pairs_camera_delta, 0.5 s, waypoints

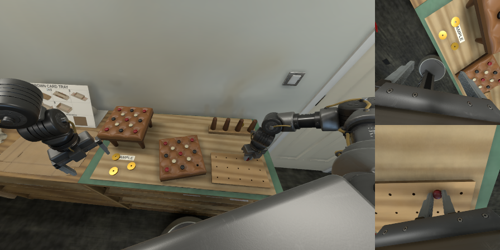R 351 192 757, 0 66 75, 99 -9 8, 22. L -367 137 494, 0 66 75, 71 -53 46, 110. Base. Head -16 49. Camera 745, 0 -66 -75

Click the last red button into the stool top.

R: position x=-78 y=-18 z=-40 grip=-22 | base forward=+0 left=+0 turn_left=+0.0
